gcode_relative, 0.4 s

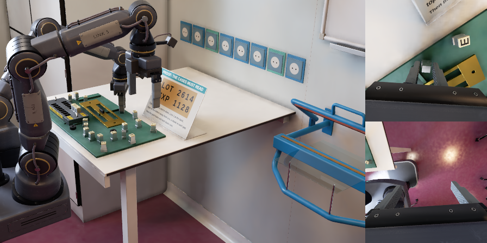R 294 -421 338, 0 0 -100, 0 -100 0, 110. L 566 187 37, 0 0 -100, -63 -77 0, 28. Base. Camera -364 -1476 818, 55 73 -41, 80 -60 1

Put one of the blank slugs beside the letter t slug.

T2 G91 G1 X-0.6 Y-0.1 Z-0.1 A0.0 B0.0 C0.0 S13.1
